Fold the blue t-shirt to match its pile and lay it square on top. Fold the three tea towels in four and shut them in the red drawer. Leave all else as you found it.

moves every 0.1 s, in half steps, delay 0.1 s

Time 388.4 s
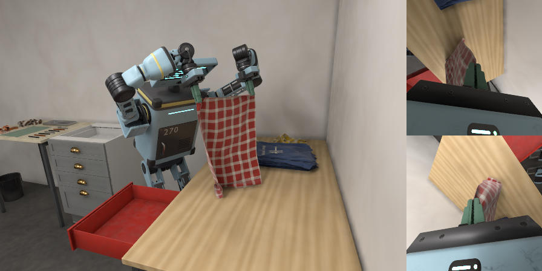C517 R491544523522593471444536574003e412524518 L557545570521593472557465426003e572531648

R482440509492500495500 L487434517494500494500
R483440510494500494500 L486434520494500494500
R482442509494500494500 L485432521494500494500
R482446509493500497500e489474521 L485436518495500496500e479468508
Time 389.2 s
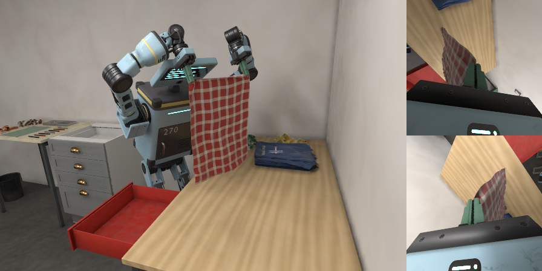C517 R486526526526590465445543572003e409517524 L552525575526590465555457428003e566522650

hold
hold
hold
hold
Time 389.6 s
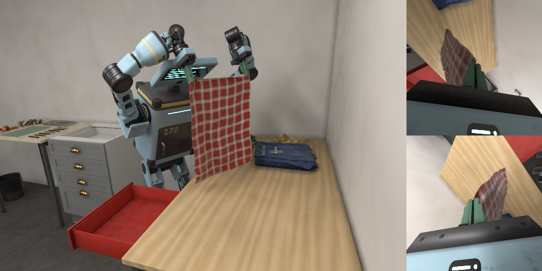C517 R486526526526590465445543572003e409517524 L552525575526590465555457428003e566522650

hold
hold
hold
hold
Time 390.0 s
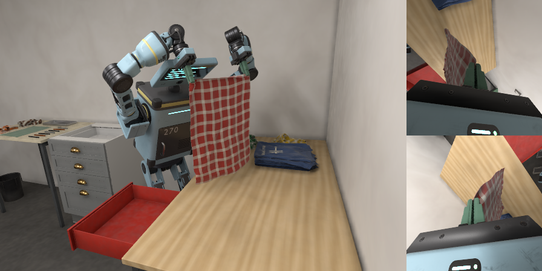C517 R486526526526590465445543572003e409517524 L552525575526590465555457428003e566522650

hold
hold
hold
hold
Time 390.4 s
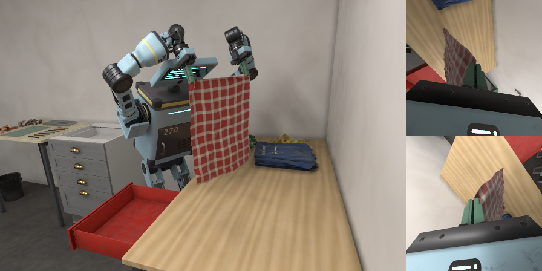C517 R486526526526590465445543572003e409517524 L552525575526590465555457428003e566522650

hold
hold
hold
hold
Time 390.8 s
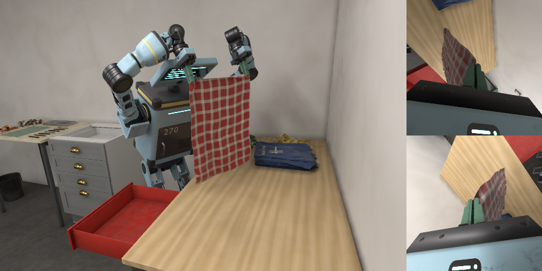C517 R486526526526590465445543572003e409517524 L552525575526590465555457428003e566522650

hold
hold
hold
hold
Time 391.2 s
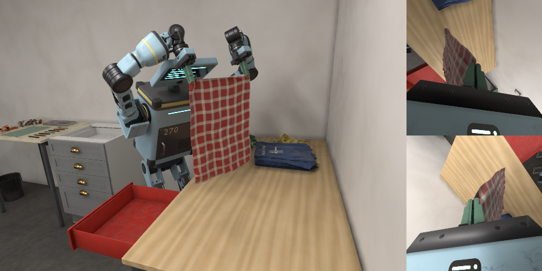C517 R486526526526590465445543572003e409517524 L552525575526590465555457428003e566522650

hold
hold
hold
hold
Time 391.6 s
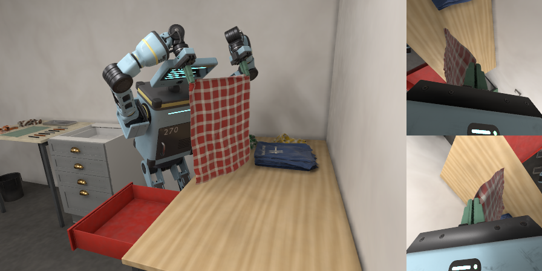C517 R486526526526590465445543572003e409517524 L552525575526590465555457428003e566522650

hold
hold
hold
hold
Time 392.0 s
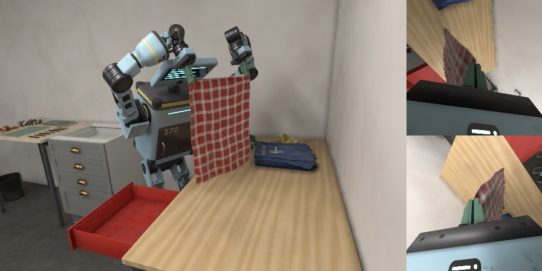C517 R486526526526590465445543572003e409517524 L552525575526590465555457428003e566522650

hold
hold
hold
hold
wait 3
